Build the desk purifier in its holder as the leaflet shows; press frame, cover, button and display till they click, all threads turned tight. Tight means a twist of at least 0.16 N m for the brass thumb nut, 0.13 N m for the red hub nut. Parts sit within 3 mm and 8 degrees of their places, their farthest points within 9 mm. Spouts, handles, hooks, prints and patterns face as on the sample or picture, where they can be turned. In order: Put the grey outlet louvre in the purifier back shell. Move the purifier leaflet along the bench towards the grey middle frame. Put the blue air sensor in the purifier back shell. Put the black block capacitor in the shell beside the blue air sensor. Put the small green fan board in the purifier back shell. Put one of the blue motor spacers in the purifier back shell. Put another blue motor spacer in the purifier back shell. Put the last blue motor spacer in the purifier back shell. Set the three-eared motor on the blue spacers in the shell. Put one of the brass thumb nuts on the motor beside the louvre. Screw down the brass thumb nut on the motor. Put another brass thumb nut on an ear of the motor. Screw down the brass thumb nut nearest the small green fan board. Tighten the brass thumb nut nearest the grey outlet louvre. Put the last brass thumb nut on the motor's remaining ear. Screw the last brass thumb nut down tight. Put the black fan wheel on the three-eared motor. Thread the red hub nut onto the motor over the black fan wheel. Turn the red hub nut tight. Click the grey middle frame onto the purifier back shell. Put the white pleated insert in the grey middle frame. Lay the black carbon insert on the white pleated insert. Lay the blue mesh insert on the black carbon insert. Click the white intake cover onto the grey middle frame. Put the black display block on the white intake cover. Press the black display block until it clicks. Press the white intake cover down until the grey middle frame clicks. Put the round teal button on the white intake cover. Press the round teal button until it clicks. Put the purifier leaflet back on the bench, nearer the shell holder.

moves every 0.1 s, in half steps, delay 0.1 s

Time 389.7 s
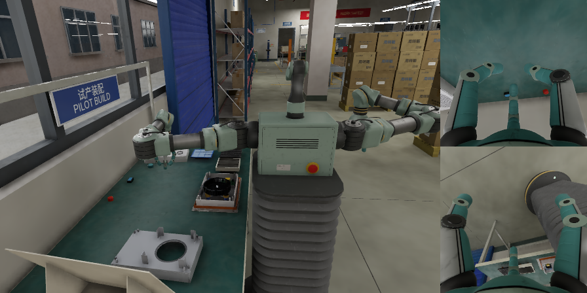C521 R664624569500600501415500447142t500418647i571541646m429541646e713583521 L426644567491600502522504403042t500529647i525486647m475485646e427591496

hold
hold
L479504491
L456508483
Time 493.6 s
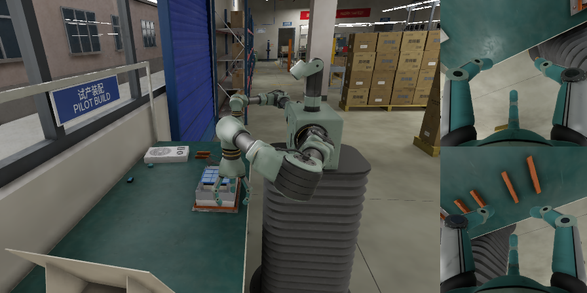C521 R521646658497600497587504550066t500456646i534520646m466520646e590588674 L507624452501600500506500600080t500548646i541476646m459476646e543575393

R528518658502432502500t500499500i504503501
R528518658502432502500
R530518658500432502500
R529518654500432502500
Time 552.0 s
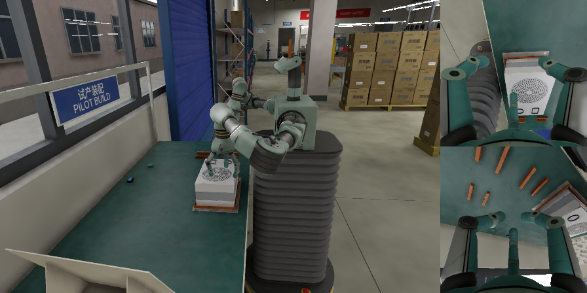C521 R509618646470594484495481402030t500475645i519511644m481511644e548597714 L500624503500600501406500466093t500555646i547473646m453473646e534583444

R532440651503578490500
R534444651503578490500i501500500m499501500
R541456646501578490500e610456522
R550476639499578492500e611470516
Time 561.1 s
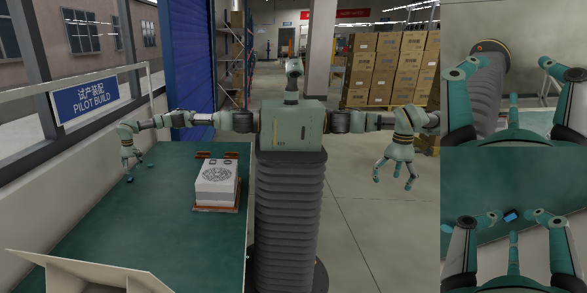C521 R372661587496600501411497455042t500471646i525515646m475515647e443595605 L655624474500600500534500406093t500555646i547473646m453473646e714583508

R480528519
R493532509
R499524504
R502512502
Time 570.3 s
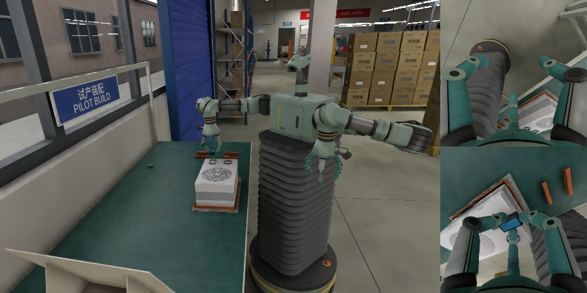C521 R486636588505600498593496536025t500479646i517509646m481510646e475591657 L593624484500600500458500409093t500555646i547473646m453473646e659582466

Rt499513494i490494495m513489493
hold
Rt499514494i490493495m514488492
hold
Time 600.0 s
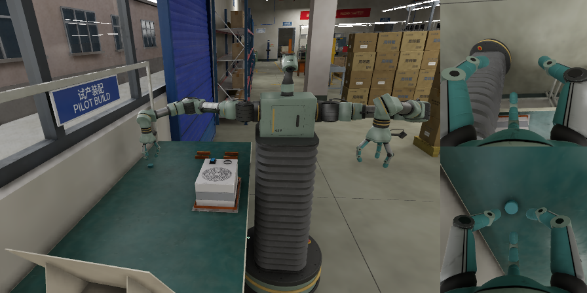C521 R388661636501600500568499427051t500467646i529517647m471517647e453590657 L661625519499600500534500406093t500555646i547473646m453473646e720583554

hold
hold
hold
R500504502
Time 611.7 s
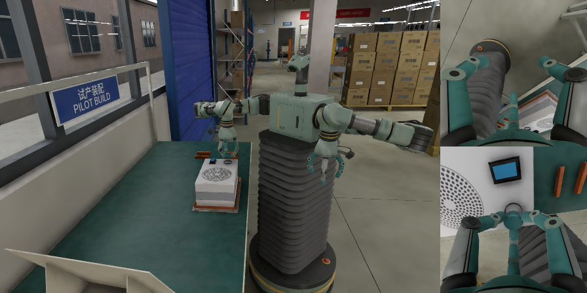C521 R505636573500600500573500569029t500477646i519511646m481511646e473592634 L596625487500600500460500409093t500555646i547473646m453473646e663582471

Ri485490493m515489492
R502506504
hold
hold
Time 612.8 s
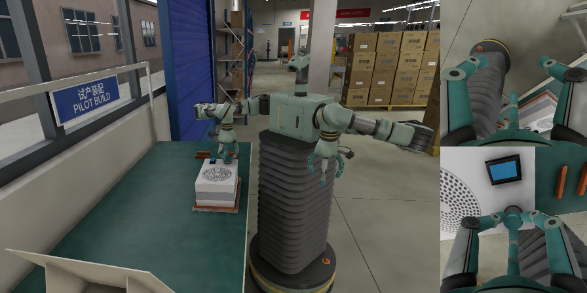C521 R505640574500600500573500569029t500476646i519511646m481510646e473594634 L596625487500600500460500409093t500555646i547473646m453473646e663582471

R502512504t501513495m516491492
R500514503
R500514503
R500512503
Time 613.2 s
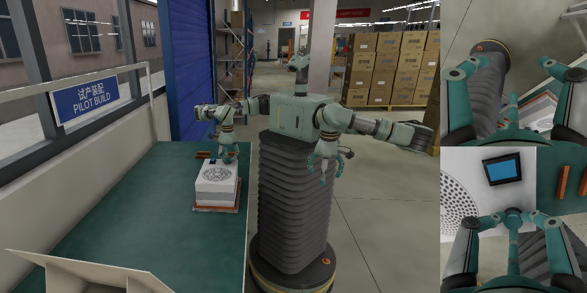C521 R505642574500600500573500569029t500476646i519511646m481511646e473595634 L596625487500600500460500409093t500555646i547473646m453473646e663582471

hold
hold
hold
R500498503
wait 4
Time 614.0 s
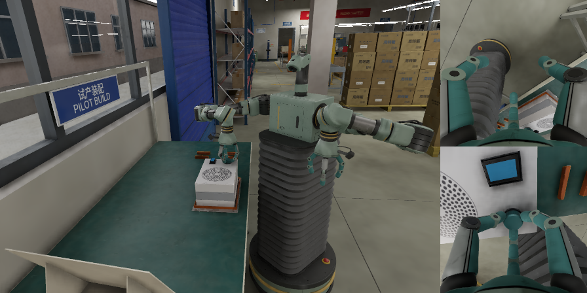C521 R505643574500600500573500569029t500476646i520511646m481511646e473596634 L596625487500600500460500409093t500555646i547473646m453473646e663583471

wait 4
Rt500508497i491495496m508495496
Rt500501500i499499500m501499500
Rt500499500i501501500m499501500
Rt500497500i502501500m498501500
Rt500496500i503502500m497502500
Rt500494500i506503500m494504500
Rt500496500i505503500
hold
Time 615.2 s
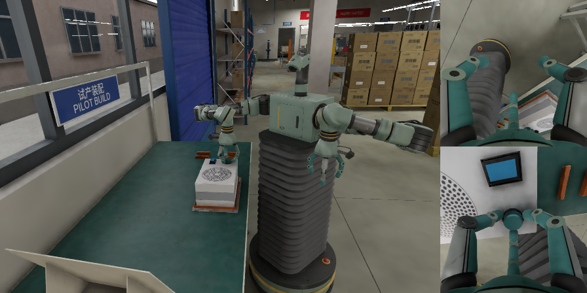C521 R505643574500600500573500569041t500470647i525514647m476514646e473596634 L596625487500600500460500409093t500555646i547473646m453473646e663582471

Rm498501500
hold
R500494503
R500488503
R500480503
R499472502
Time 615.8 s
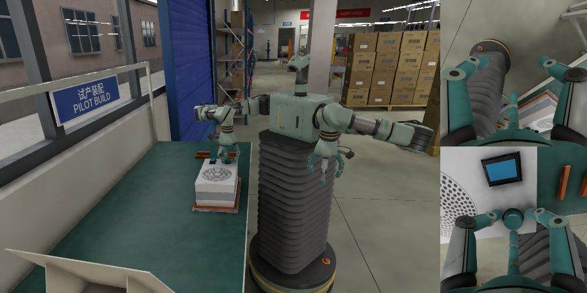C521 R505643574500600500573500569045t500469647i527515647m474515646e473596634 L596625487500600500460500409093t500555646i547473646m453473646e663582471

R499474502
R500480500
hold
hold
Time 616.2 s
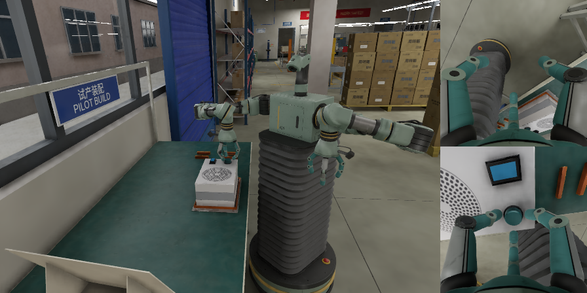C521 R505639574500600500573500569045t500469647i527515647m474515646e473593634 L596625487500600500460500409093t500555646i547473646m453473646e663582471

R500498503t500507500i493497500m506496500
Rt500512500i489494500m510494500
Rt500512500m510494500
Rt500512500i489494500m511494500
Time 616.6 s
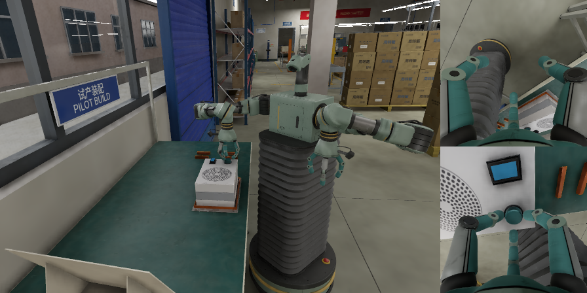C521 R505639573500600500573500569034t500475647i522513647m478513647e473593634 L596625487500600500460500409093t500555646i547473646m453473646e663582471

Rt500502499i498499499m502499499
Rt500505498i493496497m507496497
Rt500505500i495497500m504497500
Rt500503501i497498501m503498501
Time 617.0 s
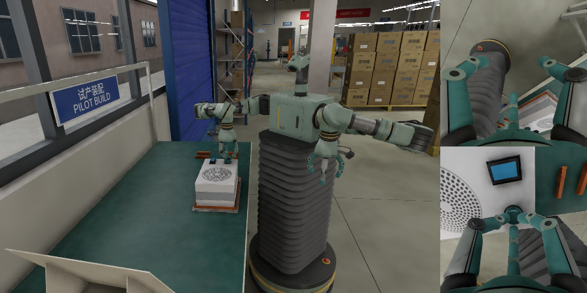C521 R505639573500600500573500569016t500484646i514508646m486508646e473593634 L596625487500600500460500409093t500555646i547473646m453473646e663582471

Rt500503501i498499501m502499501
Rt500503499i496498498m504498498
R500500503t500501500i499499500m501499500
R500506503
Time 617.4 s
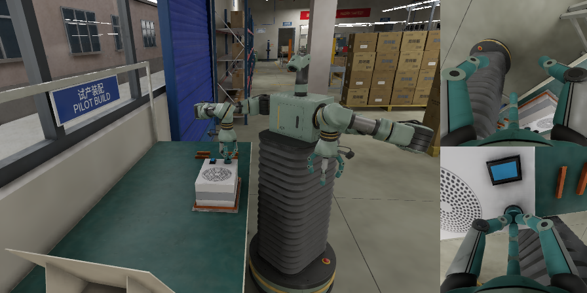C521 R505639573500600500573500569006t500489646i510506646m490506646e473593634 L596625487500600500460500409093t500555646i547473646m453473646e663582471

R500510503
R500514503
R502512504
hold
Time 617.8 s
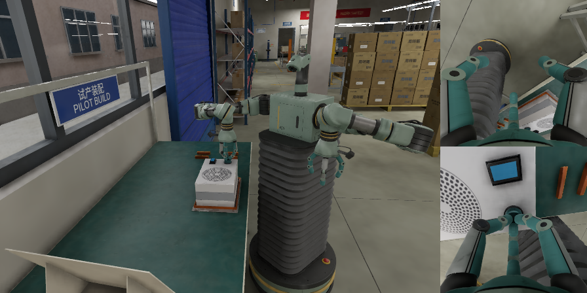C521 R505640573500600500573500569006t500489646i509505646m490505646e473594634 L596625487500600500460500409093t500555646i547473646m453473646e663582471

R500512503
Ri500501501m500501501
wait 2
R502500504t500491501i508505501m492505501
R503492505500500500500t500480500i518511500m483511500
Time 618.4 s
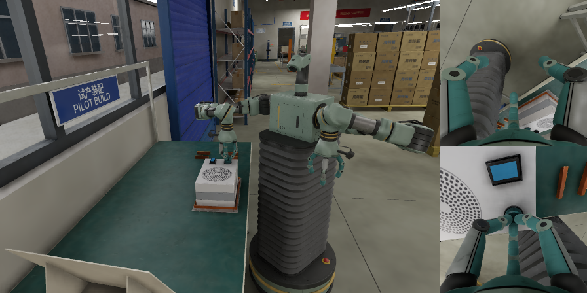C521 R505640573499600500573500569005t500489646i509505646m490505646e473594634 L596625487500600500460500409093t500555646i547473646m453473646e663582471

R503490505t500474500i524514500m477514500
Rt500480499i520512499m480512499
R502502504t500495500i506504500m494504500
R502514504t500503500i498499500m502499500
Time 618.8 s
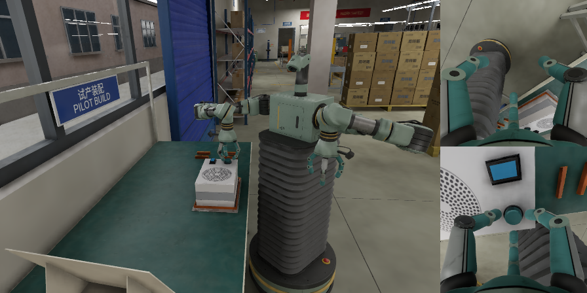C521 R505639573500600500573500568052t500465646i529517646m471517646e473593634 L596625487500600500460500409093t500555646i547473646m453473646e663583471

R500522503t500505501
R500520503i497498500
R500514503
Rt500501500
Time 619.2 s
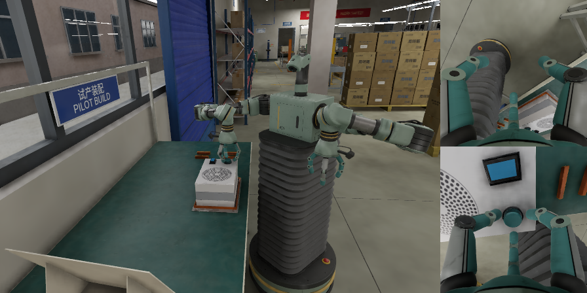C521 R506642574500600500573500569048t500468647i528516646m473516646e473595634 L596625487500600500460500409093t500555646i547473646m453473646e663582471

R500500503
Rt500505500i497498501m502498501
Rt500506500m503498501
Ri496498500m504498500
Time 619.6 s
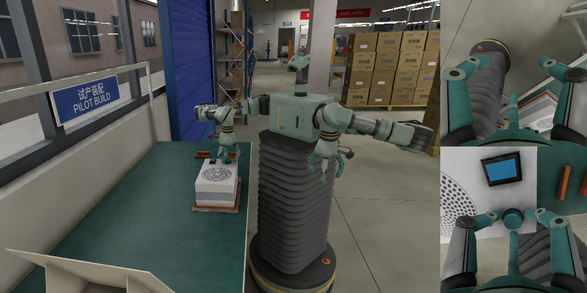C521 R506643574500600500573500569046t500469647i527516646m473516646e473596634 L596625487500600500460500409093t500555646i547473646m453473646e663582471

Rt500506500i495497500m505497500
Rt500501500i495497500m505497500
Ri495497500m504497500
Ri495497500m505497500
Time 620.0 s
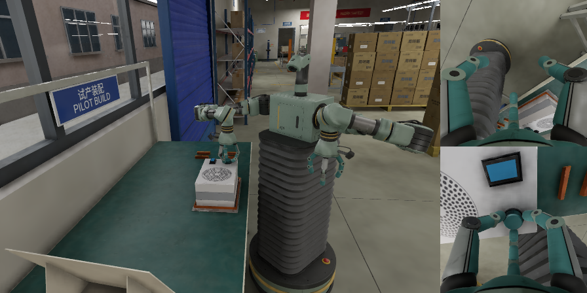C521 R505643574499600500573500569034t500475647i522513647m478513647e473596634 L596625487500600500460500409093t500555646i547473646m453473646e663582471

Ri499499500m505497500
Rt500505498i496498498m504498498
Rt500509497i491495496m508496496
Rt500510497i489494495m510495495
Rt500509497
hold
hold
R500496503
R500494503
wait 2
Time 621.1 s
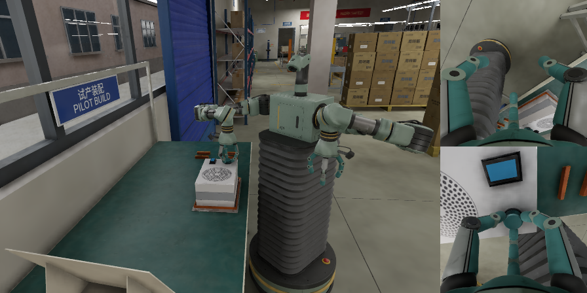C521 R505643574500600500573500569030t500475647i520511647m481511647e473596634 L596625487500600500460500409093t500555646i547473646m453473646e663582471

Rt500507497i492495496m508495496
Rt500502499i497498499m503498499
Rt500499500i501500500m499500500
Rt500498500i502501500m498501500
Rt500497500i503502500m497502500
Rt500496500i504502500m496502500
Rt500496500i505503500m495503500
hold
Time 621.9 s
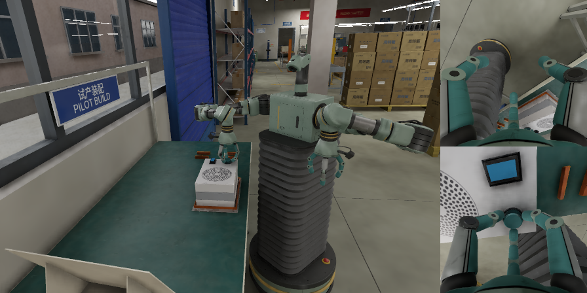C521 R505642574499600500573500569037t500472647i523513647m478513647e473595634 L596625487500600500460500409093t500555646i547473646m453473646e663582471

hold
hold
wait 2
R499480504
R492462507500504500500t500497500i503502500m497502500
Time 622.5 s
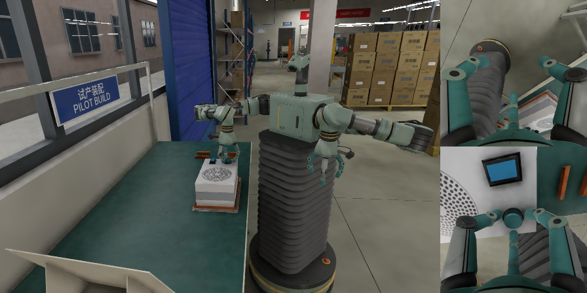C521 R505643574500600500573500569045t500469647i526515647m474515647e473596634 L596625487500600500460500409093t500555646i547473646m453473646e663582471

R470446515500518500500t500494500i506503500m494503500
R444444525500538500500
R413446535500558503500i503502499
R393450545500570503500
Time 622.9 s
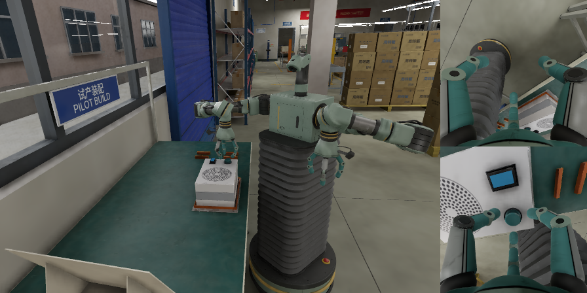C521 R502636575499600500578500562055t500464647i531518647m470517647e472591637 L596625487500600500460500409093t500555646i547473646m453473646e663582471

R379450549500578503500
R375452551502580501500
R373452550503582502500
R376452549503582502500
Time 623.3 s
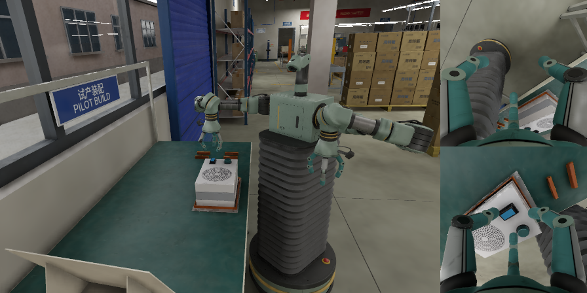C521 R483628582499600501597501526057t500463647i532518646m468518647e473586649 L596625487500600500460500409093t500555646i547473646m453473646e663582471

R376452549503582502500
R375450551503580502500
R373452550503580502500
R375452551504580501500e507448495
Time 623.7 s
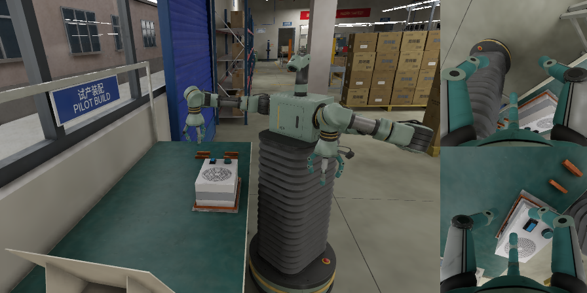C521 R462621590499600503598501480057t500463647i532519646m468518647e474580655 L596625487500600500460500409093t500555646i547473646m453473646e663582471

R373452550504582501500e507446482
R376450549503580500500
R377452548502578501500
R384454546503574502500e505452433
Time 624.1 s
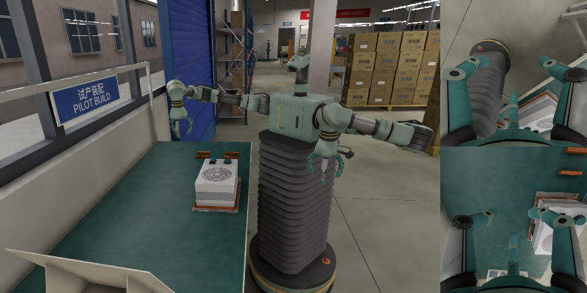C521 R441613598502600505579502438057t500463647i532519646m468518647e475572654 L596625487500600500460500409093t500555646i547473646m453473646e663582471

R402462539503564502500
R424468531503550502500
R454478519502532501500
hold
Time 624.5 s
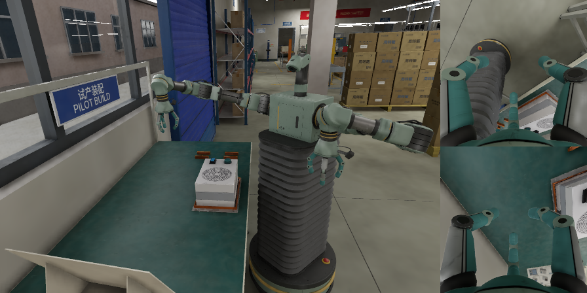C521 R424607604504600506550503413057t500463647i532519646m468518647e476565644 L596625487500600500460500409093t500555646i547473646m453473646e663583471

hold
hold
hold
hold
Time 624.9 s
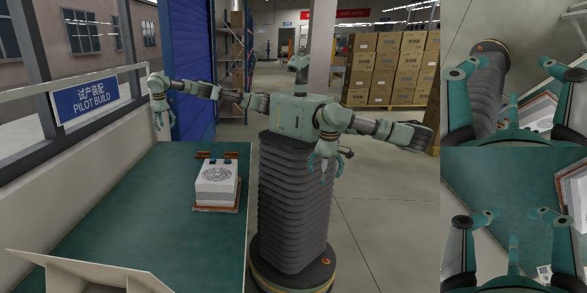C521 R421605605504600506544503410057t500463647i532519646m468518647e476564640 L596625487500600500460500409093t500555646i547473646m453473646e663583471

hold
R504498501
R506498502
R506498502
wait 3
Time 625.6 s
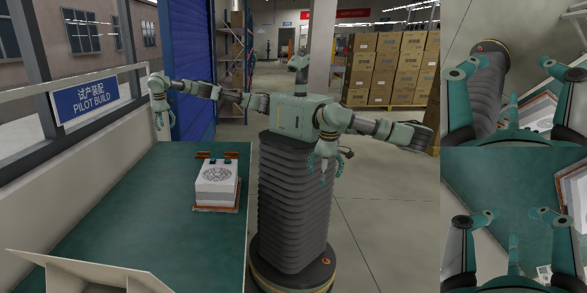C521 R421605605504600506544503410057t500463647i532519646m468518647e476564640 L596625487500600500460500409093t500555646i547473646m453473646e663583471

B503504502
B510512506
B518521510
B526530515
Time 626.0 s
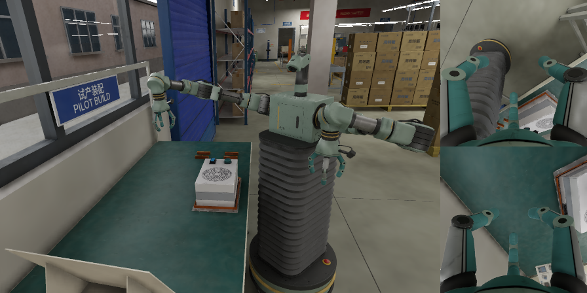C521 R421606603504600505544503410057t500463647i532519646m468518647e476564637 L597624486500600500460500408093t500555646i547473646m453473646e664583469

B532539519
B538546522
B541550524
B544553526
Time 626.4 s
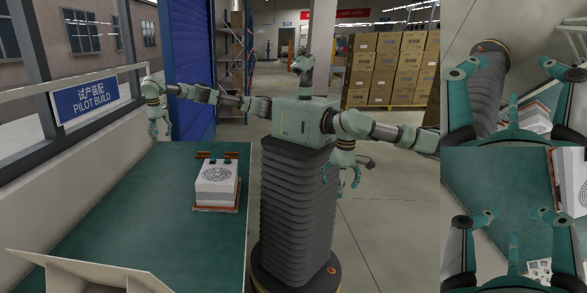C521 R421606573504600506549503413057t500463647i532519646m468518647e474564610 L602625465500600500465500406093t500555646i547473646m453473646e670583453

B544554526
B544553526
B542551525
B539547523
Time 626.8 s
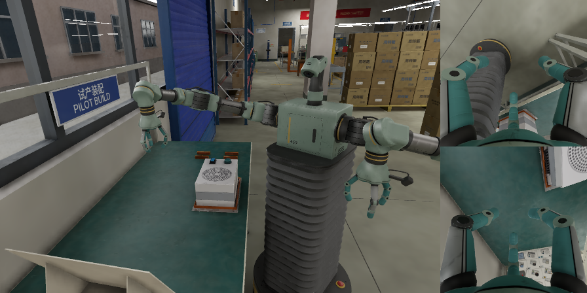C521 R425606527503600506556503417057t500463647i532519646m468518647e474564574 L614625434500600500473500404093t500555646i547473646m453473646e681583430

B534541519
B528533516
B521525512
B513515508
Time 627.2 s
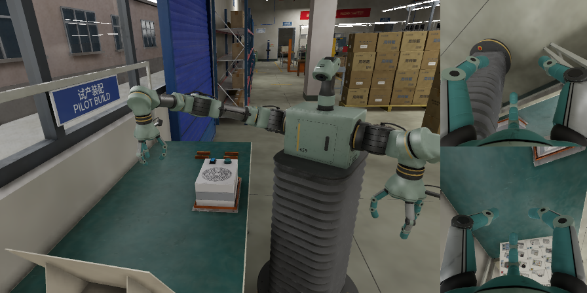C521 R429605496503600507560504420057t500463647i532519646m468518647e476564544 L624625413499600501478500402093t500555646i547473646m453473646e691583413

B506506504
B505502502
B510502504
B519504507
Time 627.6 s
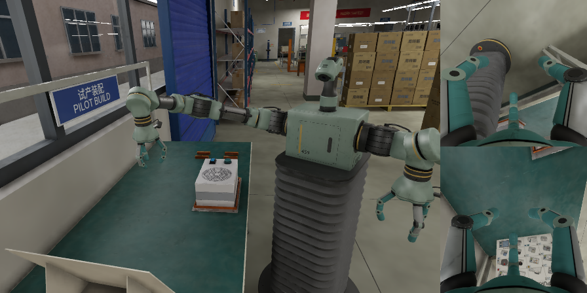C521 R430605491503600506561503421057t500463647i532519646m468518647e476564537 L625624411499600500479500402093t500555646i547473646m453473646e693582408

B528506511
B535508513
B541509515
B546510517
